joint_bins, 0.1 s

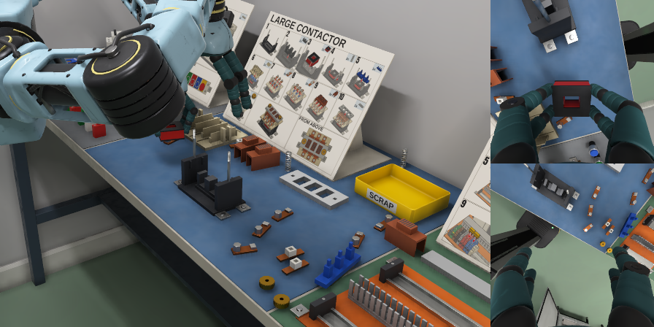R joints 113 66 -85 122 -67 106 -75, 364 -236 290, 0 0 -100, 71 -71 -1, 112, tips 19 -66 131, 19 66 131, -19 66 131, -19 -66 131. L joints 108 37 -117 118 -84 65 -110, 393 95 91, 0 -7 -100, -99 11 -1, 45, tips 19 30 130, 19 -32 131, -19 -31 131, -19 30 131. Torso joints 720. Base. Camera 53 -1155 681, 34 82 -47, 93 -37 3

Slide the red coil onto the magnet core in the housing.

128 128 128 128 128 128 128 255 128 128 128 128 128 128 128 128 128 128 128 128 133 118 136 121 135 132 141 70 128 128 128 128 128 128 128 128 128 128 128 128 128 128 128 128
